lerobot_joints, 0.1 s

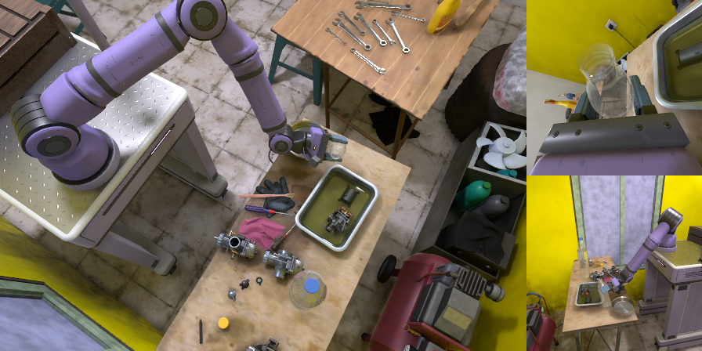R joints -63 70 -32 102 19 -56 -108, 855 364 137, 89 40 -22, 14 -69 -71, 48. Camera 939 -145 1099, -24 30 -92, 86 51 -5
{"j1.pos": -62.9, "j2.pos": 70.4, "j3.pos": -32.3, "j4.pos": 102.0, "j5.pos": 18.9, "j6.pos": -55.7, "j7.pos": -107.8, "grip.pos": 51}

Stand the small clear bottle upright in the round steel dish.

{"j1.pos": -65.3, "j2.pos": 70.6, "j3.pos": -34.9, "j4.pos": 104.1, "j5.pos": 14.9, "j6.pos": -58.1, "j7.pos": -110.8, "grip.pos": 48}
